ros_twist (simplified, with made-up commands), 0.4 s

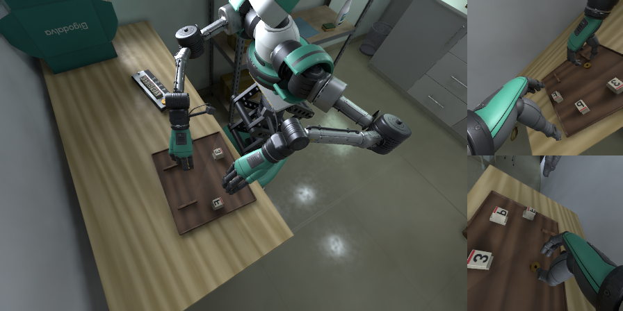R 508 249 72, -1 1 -100, 31 95 1, 34, tips 15 23 124, 23 71 125, 7 71 125, -10 40 66, -22 39 59. L 383 416 176, 0 -1 -100, -100 1 0, 96, tips 15 12 123, 21 -106 124, 4 -106 125, -13 -107 122, -28 -104 102. Base. Camera 573 638 786, -27 -42 -86, -91 40 9

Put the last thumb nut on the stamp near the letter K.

right_twist: {linear: {x: 0.010, y: -0.006, z: -0.027}, angular: {x: 0.00, y: 0.01, z: -0.03}}
right_gripper: {position: 0.033}
right_thumb: {thumb_x: 0.000, thumb_y: 0.000, thumb_z: 0.000}
right_index: {index_x: 0.000, index_y: 0.000, index_z: 0.000}
right_middle: {middle_x: 0.000, middle_y: 0.000, middle_z: 0.000}
right_ring: {ring_x: 0.000, ring_y: 0.000, ring_z: 0.000}
right_little: {little_x: 0.000, little_y: 0.000, little_z: 0.000}
left_twist: {linear: {x: 0.000, y: 0.000, z: 0.000}, angular: {x: 0.00, y: 0.00, z: 0.00}}
left_gripper: {position: 0.096}
left_thumb: {thumb_x: 0.000, thumb_y: 0.000, thumb_z: 0.000}
left_index: {index_x: 0.000, index_y: 0.000, index_z: 0.000}
left_middle: {middle_x: 0.000, middle_y: 0.000, middle_z: 0.000}
left_ring: {ring_x: 0.000, ring_y: 0.000, ring_z: 0.000}
left_little: {little_x: 0.000, little_y: 0.000, little_z: 0.000}
cmd_vel: {linear: {x: 0.000, y: 0.000}, angular: {z: 0.000}}
